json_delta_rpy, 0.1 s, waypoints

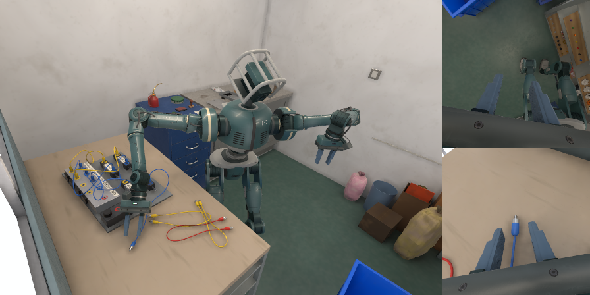R 459 -557 45, 73 -15 -66, -19 -98 1, 36. L 363 262 257, -2 -2 -100, -17 -99 3, 40. Base. Camera 1095 -415 817, -82 23 -52, 21 97 8

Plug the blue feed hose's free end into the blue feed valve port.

{"right": {"position": {"x": 21.6, "y": 1.1, "z": -23.4}, "rotation": {"roll": -0.1, "pitch": 0.4, "yaw": 0.0}, "grip": 0.27}, "left": {"position": {"x": 0.5, "y": -0.5, "z": 0.3}, "rotation": {"roll": 0.1, "pitch": 0.4, "yaw": -0.7}}, "base": {"forward": 0.3, "left": 0.5, "turn_left": 0.0}}
